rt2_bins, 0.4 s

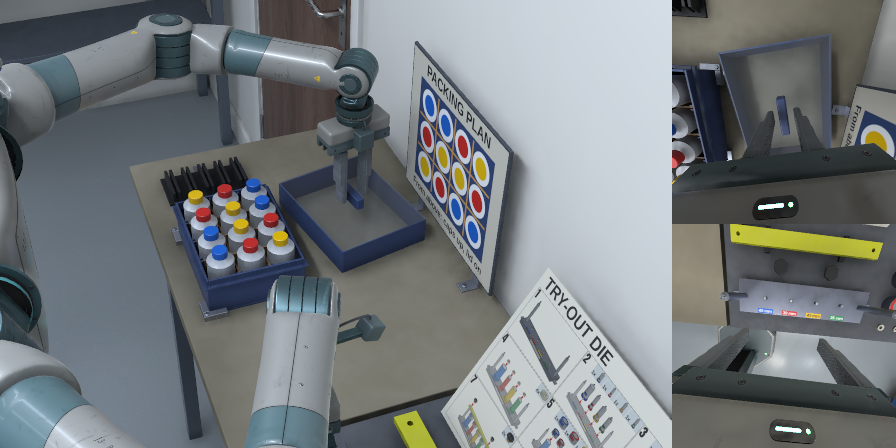R 417 -315 216, 0 0 -100, 0 -100 0, 128. L 704 357 75, 0 0 -100, 97 24 0, 36. Base. Camera 210 -1056 1228, 24 73 -64, 95 -30 1

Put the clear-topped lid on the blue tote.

0 128 128 128 128 128 128 0 127 128 127 128 128 128 183 128 128 128
